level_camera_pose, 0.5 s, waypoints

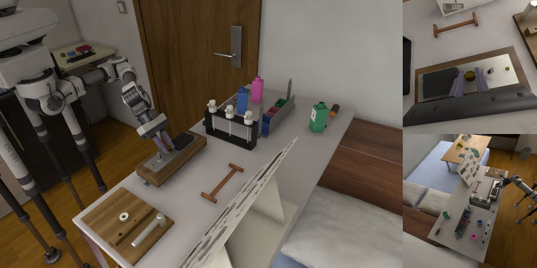R -168 606 757, 49 78 -39, -62 0 -78, 24. Base. Camera 679, -4 59 81, 100 7 0
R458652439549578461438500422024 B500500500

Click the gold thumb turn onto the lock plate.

R458657439549578461438500422000
